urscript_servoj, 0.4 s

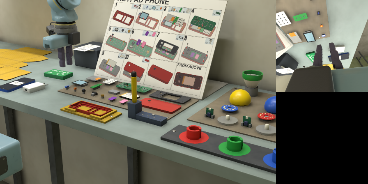R joints 8 31 22 113 -29 46 102, 514 66 92, -1 1 -100, -100 0 1, 18. Torso joints 524. Base. Camera -332 -830 421, 76 56 -34, 59 -81 -2
servoj([0.1469, 0.5388, 0.3804, 1.9713, -0.5013, 0.8079, 1.7732])
rq_move(190)
set_torso([0.524])
set_base([0.000, 0.000, 0.0000])

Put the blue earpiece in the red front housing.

servoj([0.1332, 0.5675, 0.3628, 1.9819, -0.5033, 0.7606, 1.7986])
